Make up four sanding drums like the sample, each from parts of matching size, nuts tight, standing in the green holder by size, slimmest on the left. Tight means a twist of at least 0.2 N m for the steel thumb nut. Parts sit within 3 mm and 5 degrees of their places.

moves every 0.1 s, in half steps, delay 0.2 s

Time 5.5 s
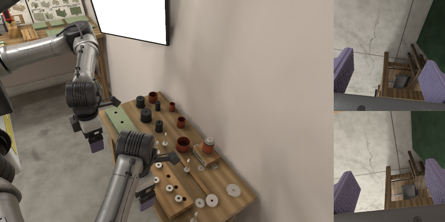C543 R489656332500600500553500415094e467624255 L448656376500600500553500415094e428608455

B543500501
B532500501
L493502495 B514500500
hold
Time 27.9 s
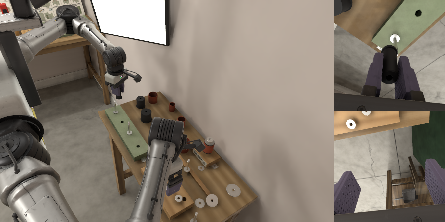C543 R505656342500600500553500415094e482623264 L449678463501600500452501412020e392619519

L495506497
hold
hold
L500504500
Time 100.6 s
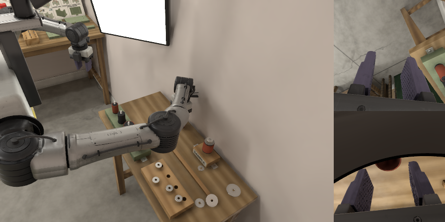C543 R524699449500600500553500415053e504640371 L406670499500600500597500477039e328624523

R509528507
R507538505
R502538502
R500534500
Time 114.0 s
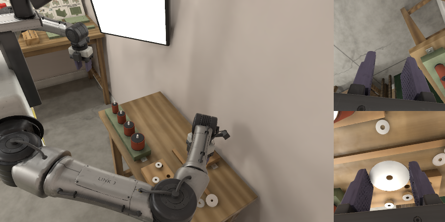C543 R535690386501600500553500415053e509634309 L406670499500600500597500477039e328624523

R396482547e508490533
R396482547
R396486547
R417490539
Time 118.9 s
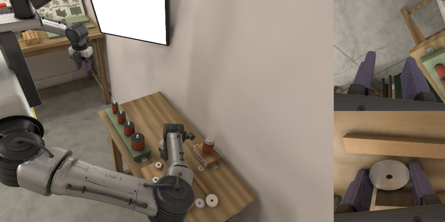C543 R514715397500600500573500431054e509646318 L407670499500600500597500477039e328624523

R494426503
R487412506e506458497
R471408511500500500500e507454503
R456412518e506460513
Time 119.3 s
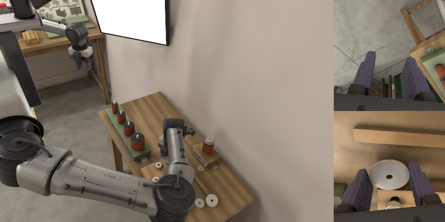C543 R513706397500600500573500431054e510642317 L407670499500600500597500477039e328624523

R437428523e506470523
R422446530e507476537
R413466536
R409480536
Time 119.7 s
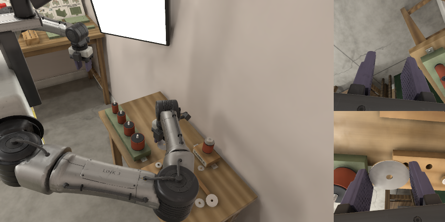C543 R505688400500600500573500431054e511634319 L407670498500600500597500477039e328624523

R414494533
R428510529
R451522519
R473528511
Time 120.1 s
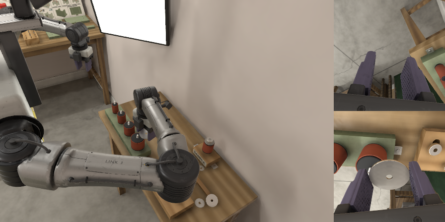C543 R486683408500600500573500431054e512633331 L406670499500600500597500477039e328624523

R490520504
hold
hold
hold
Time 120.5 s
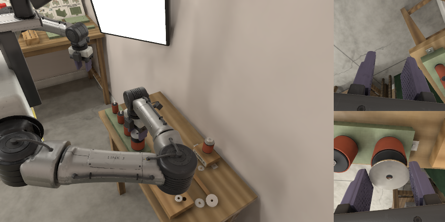C543 R479688411500600500573500431054e512636336 L406670499500600500597500477039e328624523

R502504500498500502500
R500510500497500505500
R500512500496500503500
R500512500
R500516500
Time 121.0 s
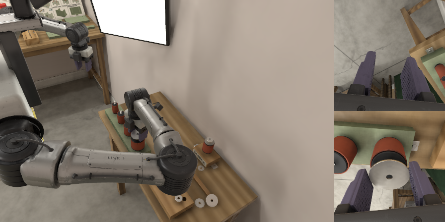C543 R479689411498600499573500431054e512637336 L406670499500600500597500477039e328624523

R500520500
R500516500
R500510500
hold
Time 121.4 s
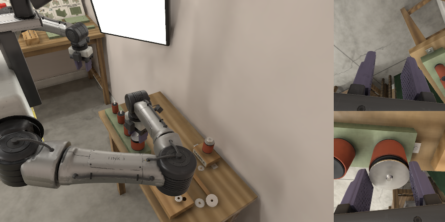C543 R479692411498600498573500431054e512639337 L406670499500600500597500477039e328624523

hold
hold
R500500500500500500510
hold
hold
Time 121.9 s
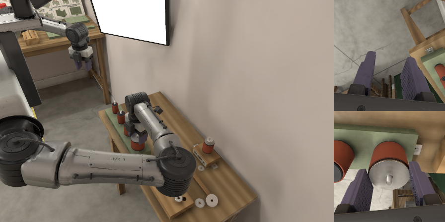C543 R479693411498600498573500431054e511639337 L406670499500600500597500477039e328624523

hold
R504488497500498500500
R507464493500496500500
R526450477500490500500
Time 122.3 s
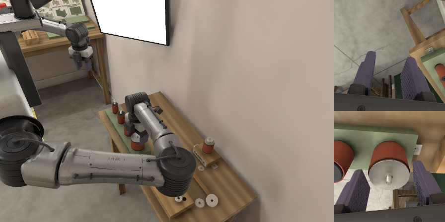C543 R479693411498600498573500431064e511639337 L406670499500600500597500477039e328624523

R555458456500482500500e503466435
R578474438500476500500e497474415
R585490430500474500500e492480410
R587502430500474498495
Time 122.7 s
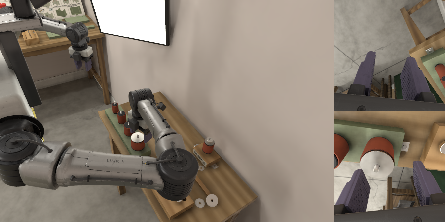C543 R485685406498600498578500437064e512634330 L406670499500600500597500477039e328624523

R587510430500474498500
R587514430502474500500
R587516430502474500500
R585516430500474498500
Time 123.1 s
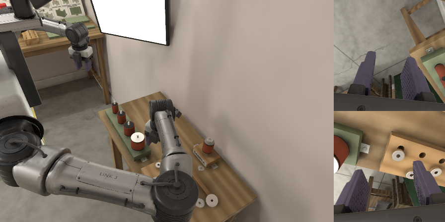C543 R503685391499600498588500453064e509632311 L406670499500600500597500477039e328624523

R585518430500474498500
R588518432500474500500e482494454
R587520430502474500500
R587522430502474498500
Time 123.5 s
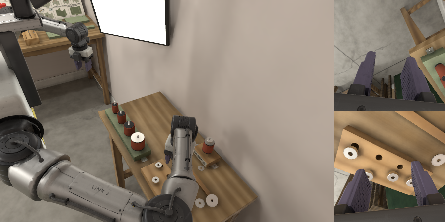C543 R521688376499600499596500471059e505633297 L406670499500600500597500477039e328624523

R585526430500474498500
R578530438500476498500
R573534443502478500500
R557536454500480500500
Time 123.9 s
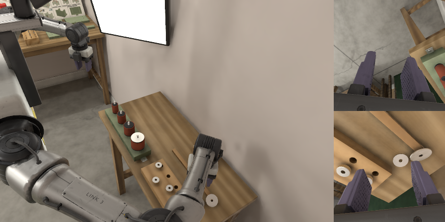C543 R540693361500600499599500490059e502633290 L406670498500600500597500477039e328624523

R538536471500484498500
R518528489500490498500
R506514497
hold
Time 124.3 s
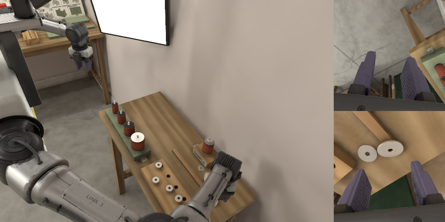C543 R552700351500600500600500504059e501636290 L407670498500600500597500477039e328624523

hold
hold
R499516504
R499532506
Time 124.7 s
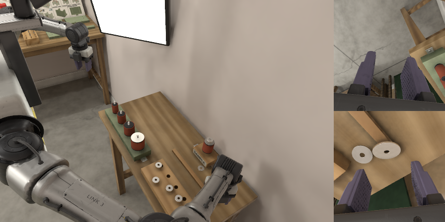C543 R553702350500600500600500506059e501636290 L407670499500600500597500477039e328624523

R499540506e504510511
R498538502500502500500e504508510
R500532502e504508510
R500524500
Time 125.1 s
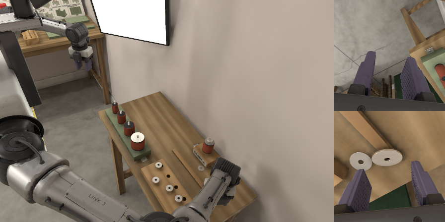C543 R553707351500600500600500506059e502638291 L406670499500600500597500477039e328624523

R500512500
hold
hold
R502498500500500500477
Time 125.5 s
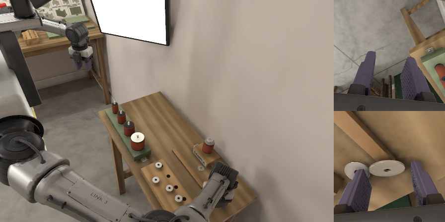C543 R552713351500600500600500505059e502639293 L406670499500600500597500477039e328624523

hold
hold
hold
hold
hold
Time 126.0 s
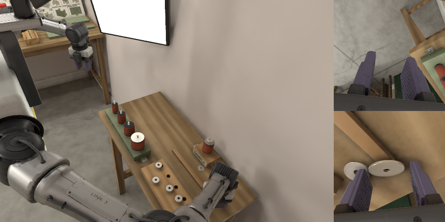C543 R553712351500600500600500505052e502639293 L407670499500600500597500477039e328624523

hold
hold
R498474500500500500490
R493444505496500501500
R479422518492500499500
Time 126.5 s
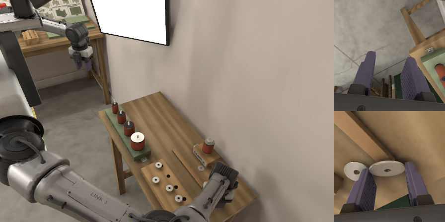C543 R553712351500600500600500505043e502639293 L406670499500600500597500477039e328624523

R461418533490500500500
R444428550488500500500
R429442561486500500500e515478530
R423458568486500500500e519480541
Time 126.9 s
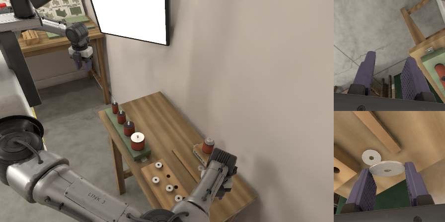C543 R548698355501600495600500505043e502634292 L407670498500600500597500477039e328624523

R419470571486500500500e521488549
R415478572486500500500e523492559
R415484574488500500500e522496565
R415488574488500500500e522498577
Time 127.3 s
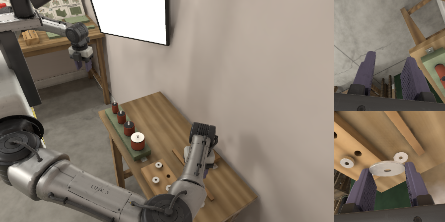C543 R533688369501599485600500505043e506631299 L407670499500600500597500477039e328624523

R415490574486500500500e521494584
R415490574486500500500
R415486574486500500500
R415488574488500500500
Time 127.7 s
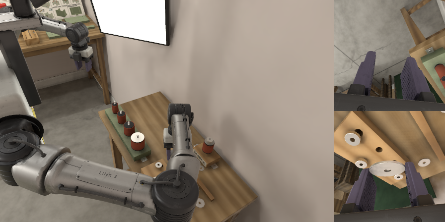C543 R515685384502597476600500505043e510630315 L407671499500600500597500477039e328624523

R417490573488500500500e503476609
R415490574488500500500e494464615 Le500494500
R417490573488500500500e486456616
R415496574486500500500e476472620
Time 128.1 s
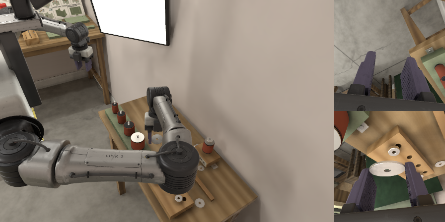C543 R497683400502594466600500505043e512628336 L406670499500600500597500477039e329624523

R417496573488500500500e469482615
R421504569488500500500e461482612
R431510561490500500500e460484596
R451522543492500499500
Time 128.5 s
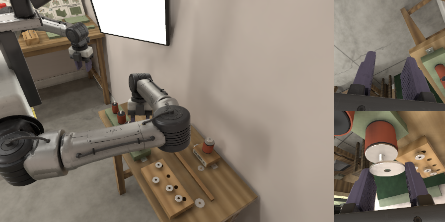C543 R480682416502590457600500505043e508622361 L406671499500600500597500477039e328624523

R470526526494500499500
R485518509
R496506503
hold
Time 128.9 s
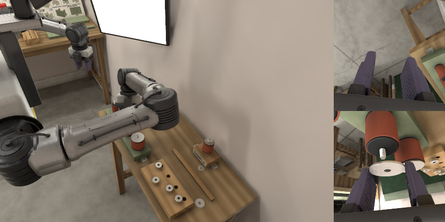C543 R469685426503587451600500505043e501621378 L406670499500600500597500477039e328624523

hold
R500504500
R500510500498500502500
R500514500
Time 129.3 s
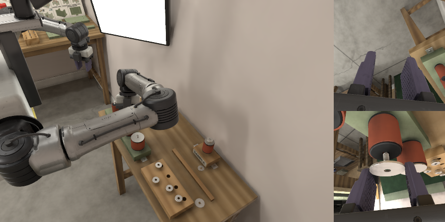C543 R468686426503587451600500505043e501622378 L407670499500600500597500477039e328624523

R502514500498500500500
R500516500
R500518500
R500512500
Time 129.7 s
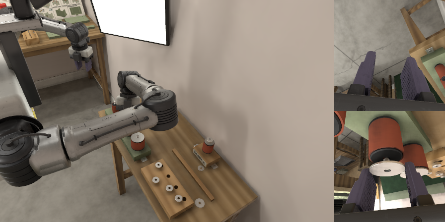C543 R468688426502586450600501505043e501624379 L406670499500600500597500477039e328624523

hold
R500500500
hold
hold
R500500500500500500510
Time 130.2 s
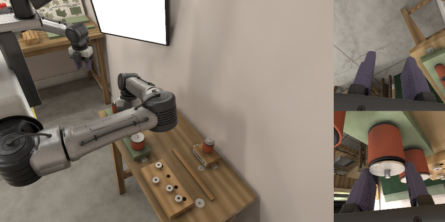C543 R468691426502586450600500505043e501625379 L406670499500600500597500477039e328624523

hold
hold
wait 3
R502486498500498500500
R502462498502494500500
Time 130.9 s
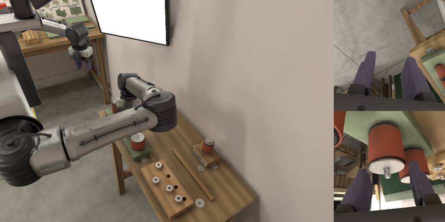C543 R468691426502586450600500505053e501625379 L406670499500600500597500477039e328624523

R511436492506486501500
R525422481509474503500e514440463
R542428464511466502500e517420444
R558446449513464502500e521428423
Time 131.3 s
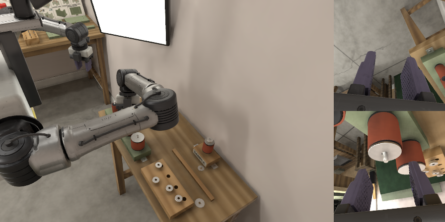C543 R469684425504587452600501510053e502621377 L406670499500600500597500477039e328624523

R568472437511464504496e527460408
R573492430511462504500
R573506432511464504500
R571516433509464507500
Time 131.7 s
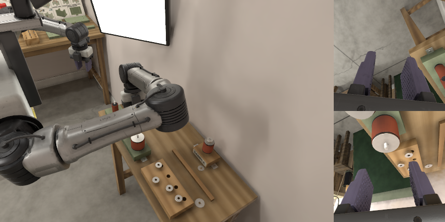C543 R480672415514591462594501535053e506608361 L407670499500600500597500477039e328624523

R571524433509464507500
R571528433509464507500
R571530433509464507500e501518390
R570530435510462508500
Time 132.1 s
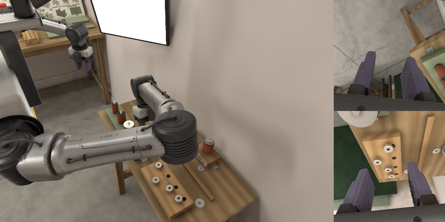C543 R496675401519595474581501559049e511610338 L406670499500600500597500477039e328624523

R570528435508462509500
R568528433508464509500
R568530433506464509500
R568530433506464511500
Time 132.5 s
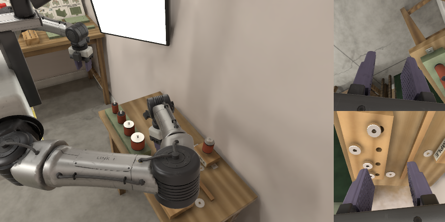C543 R511681387518597485562500579049e510615315 L407670499500600500597500477039e328624523

R568532433506464511500e475516429
R568536433506462511500
R566538436504462510500
R562544438502464512500
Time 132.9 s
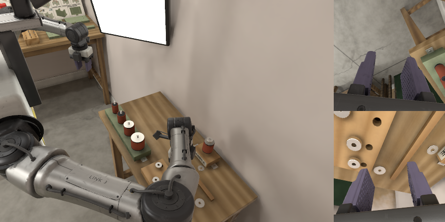C543 R525688372513599494539500592049e505620297 L406670499500600500597500477039e328624523

R557550443502464512500
R550556451502466510500
R538556461501470508500
R521550478501476506500e506512509
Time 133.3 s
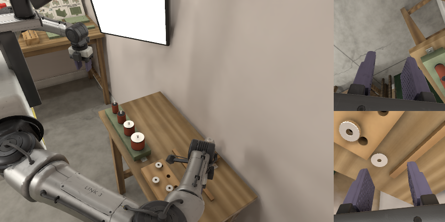C543 R538697359505600499513500599049e501625290 L406670499500600500597500477039e328624523

R508536490501486504500
hold
hold
hold
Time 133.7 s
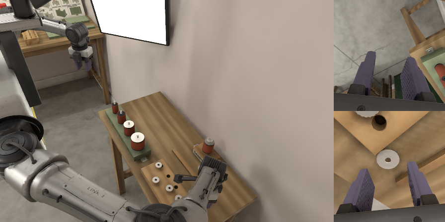C543 R543707353500600501496499600049e502628291 L406670499500600500597500477039e328624523

hold
R494506501500484500500
R488514500498470500500
R490518500498464500500
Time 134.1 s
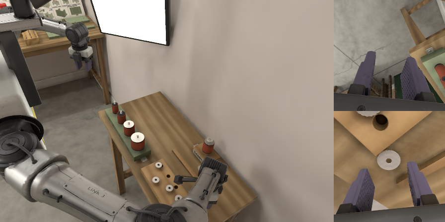C543 R543708353500600501495499600049e502628291 L407670499500600500597500477039e328624523

R494522501500466500500
R498524500500480500500
R498526500
R498516500
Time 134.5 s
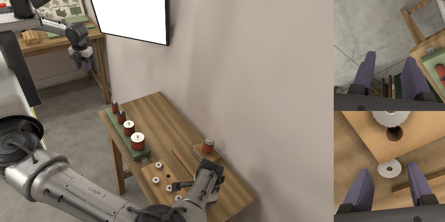C543 R541711353500600500473500596049e502630291 L406670499500600500597500477039e328624523

R500506500
hold
R500502500500500500477
hold
hold
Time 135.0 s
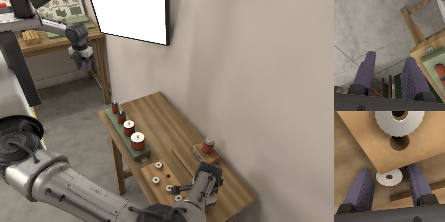C543 R541715353500600500470500595049e502631292 L406670499500600500597500477039e328624523

R500502500500500500500
hold
hold
hold
hold
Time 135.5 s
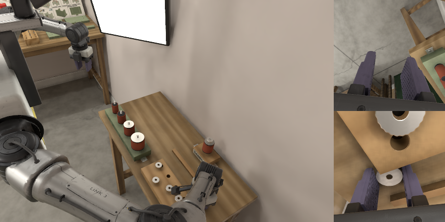C543 R541715353500600500469500595035e502631292 L407670499500600500597500477039e328624523

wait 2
R498474502
R493446505
R481424522500500500490e496468489
R466418536e498464498
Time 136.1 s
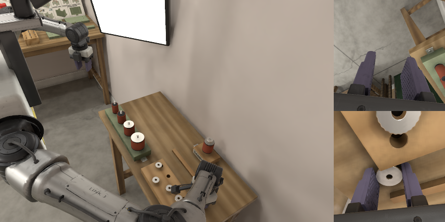C543 R541711353500600500469500595034e502630291 L406670499500600500597500477039e328624523

R451426557
R437442568
R430456577
R427468580
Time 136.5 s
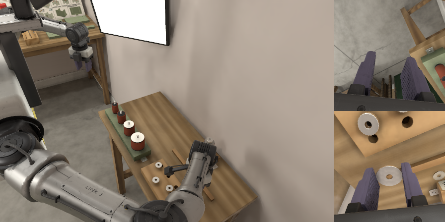C543 R533696362500600500470500595034e502624290 L406670498500600500597500477039e328624523

R427478582e523482559
R425484582e524484565
R425486582e523488571
R423488582e520488580
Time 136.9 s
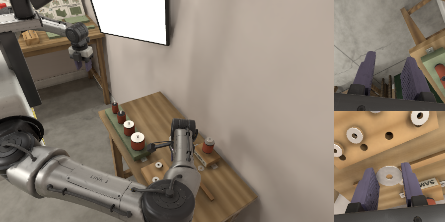C543 R518689379500600500469500595034e506621300 L407670499500600500597500477039e328624523

R425490582e517490584
R425490582e514490589
R425488582e509488596
R423488582
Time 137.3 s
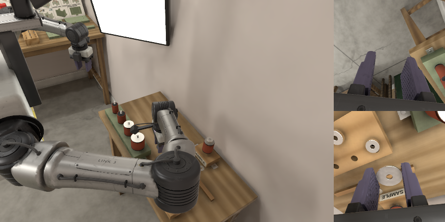C543 R502687397500600500470500595034e510618317 L406671499500600500597500477039e328624523

R423488582
R425490582
R425490582
R425492582e480494605
